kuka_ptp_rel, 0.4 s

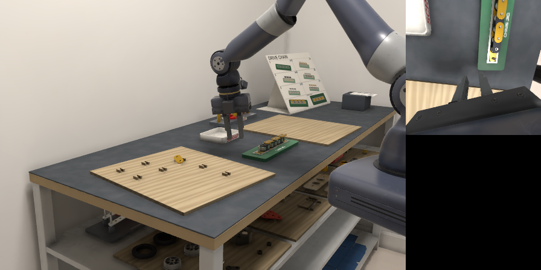R joints -15 51 74 -8 61 71, 551 108 73, -6 -14 -99, -77 -62 14, 25. Torso joints 501. Base. Camera -371 875 381, 79 -56 -25, -57 -82 1

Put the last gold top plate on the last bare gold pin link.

PTP_REL {A1 -4.81, A2 3.08, A3 -5.75, A4 -2.78, A5 4.66, A6 -2.28}
